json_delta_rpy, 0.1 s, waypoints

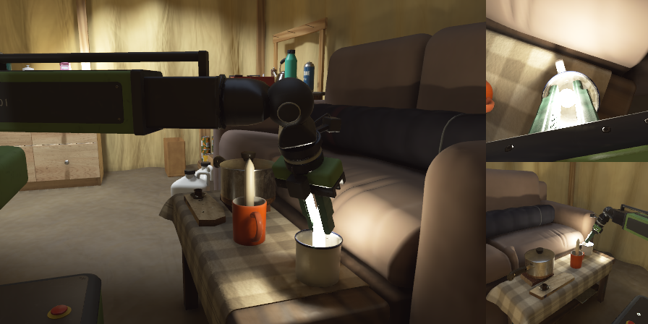R 704 -190 107, 39 25 -89, 54 -84 0, 20. Camera 369 -776 359, 29 94 -20, 95 -30 0

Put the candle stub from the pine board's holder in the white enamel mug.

{"arm": {"position": {"x": 0.5, "y": -0.3, "z": -35.2}, "rotation": {"roll": 0.6, "pitch": -0.9, "yaw": 0.0}, "grip": 0.00}}
